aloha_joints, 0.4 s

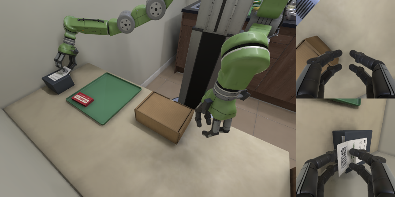R joints 55 39 16 40 56 -89 -32, 559 -664 90, 58 0 -82, 82 0 58, 17, tips 18 -17 145, 18 16 145, -18 15 145, -18 -16 145. L joints -3 -6 72 50 61 -150 -65, 532 172 149, 3 1 -100, 65 76 3, 15, tips 18 16 147, 18 -15 146, -18 -16 147, -18 16 146. Torso joints 679. Base. Camera 847 158 542, -57 -41 -71, -57 82 -2
[-0.058, -0.104, 1.255, 0.866, 1.073, -2.620, -1.141, 0.12, 0.018, 0.016, 0.147, 0.018, -0.015, 0.146, -0.018, -0.016, 0.147, -0.018, 0.016, 0.146, 0.952, 0.682, 0.279, 0.693, 0.969, -1.551, -0.550, 0.13, 0.018, -0.017, 0.145, 0.018, 0.016, 0.145, -0.018, 0.015, 0.145, -0.018, -0.016, 0.145, 0.679, 0.000, 0.000, 0.000]

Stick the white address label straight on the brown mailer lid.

[-0.058, -0.103, 1.255, 0.866, 1.073, -2.620, -1.141, 0.12, 0.019, 0.016, 0.147, 0.018, -0.016, 0.146, -0.018, -0.016, 0.146, -0.018, 0.016, 0.147, 0.956, 0.662, 0.318, 0.715, 0.985, -1.600, -0.512, 0.07, 0.019, -0.012, 0.147, 0.018, 0.012, 0.146, -0.018, 0.011, 0.147, -0.018, -0.012, 0.147, 0.679, 0.000, 0.000, 0.000]
